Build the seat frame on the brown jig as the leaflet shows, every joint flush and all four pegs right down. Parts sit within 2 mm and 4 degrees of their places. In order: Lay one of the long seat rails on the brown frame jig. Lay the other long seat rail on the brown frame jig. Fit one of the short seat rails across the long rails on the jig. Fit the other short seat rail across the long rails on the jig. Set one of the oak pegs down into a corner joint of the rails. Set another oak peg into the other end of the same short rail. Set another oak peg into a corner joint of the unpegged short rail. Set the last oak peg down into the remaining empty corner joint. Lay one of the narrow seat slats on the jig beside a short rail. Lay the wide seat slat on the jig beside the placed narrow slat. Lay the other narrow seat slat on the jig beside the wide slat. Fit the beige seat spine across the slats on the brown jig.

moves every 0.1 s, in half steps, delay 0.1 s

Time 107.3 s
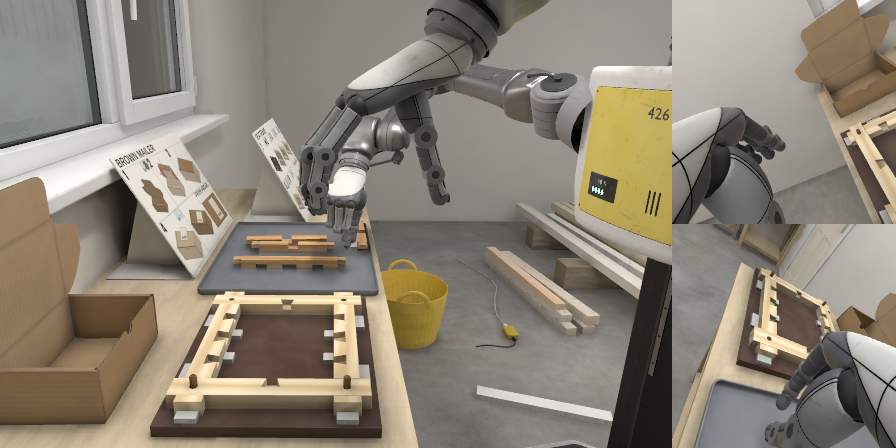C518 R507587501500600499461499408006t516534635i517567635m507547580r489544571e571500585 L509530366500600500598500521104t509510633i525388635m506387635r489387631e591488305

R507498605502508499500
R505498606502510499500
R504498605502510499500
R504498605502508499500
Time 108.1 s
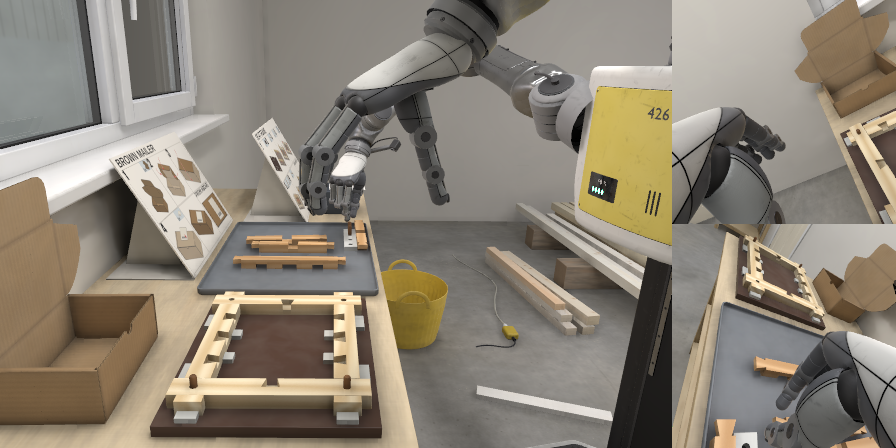C518 R509587547500600499449500414006t516535635i517567635m507547580r489544571e591490589 L509530366500600500598500521104t509510633i525388635m506387635r489387631e591488305

R504514575503506500500
R504524555
R504528532500502500500
R502524513500502500500
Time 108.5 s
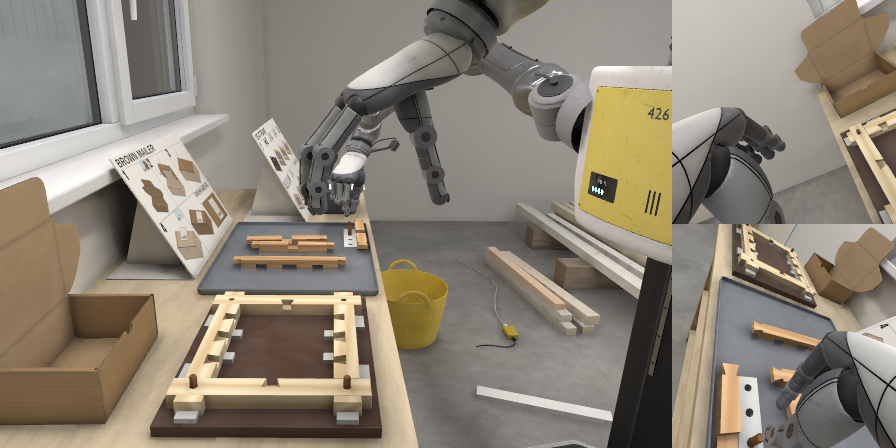C518 R510591561500600500446500416006t516535635i517567635m507547580r489544571e592491590 L509530366500600500598500521104t509510633i525388635m506387635r489387631e591488305

R502516503
hold
R503500498
hold
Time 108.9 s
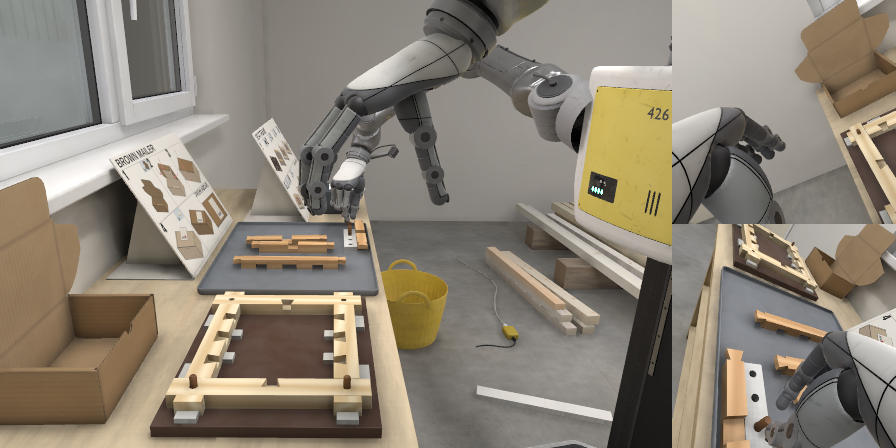C518 R510595562500600500446500416006t516535635i517567635m507547580r489544571e590492590 L509530366500600500598500521104t509510633i525388635m506387635r489387631e591488305

R502498499
hold
hold
R502496496
hold
